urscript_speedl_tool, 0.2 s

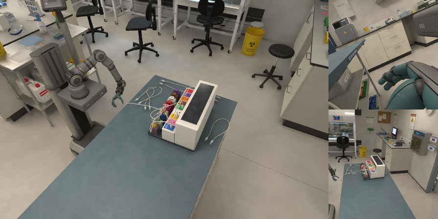R -390 1176 1183, 48 35 -80, -86 -1 -52, 50, tips 13 8 104, 20 71 105, 5 71 105. Base. Camera 1977, -1 72 69, 100 1 0

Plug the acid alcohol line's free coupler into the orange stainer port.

speedl(in_tool([0.035, -0.083, 0.070, -0.06, -0.78, -0.05]), a=5)
rq_move(96)
set_thumb([0.000, 0.000, 0.000])
set_index([0.000, 0.000, 0.000])
set_middle([0.000, 0.000, 0.000])
set_base([0.000, 0.000, 0.00])
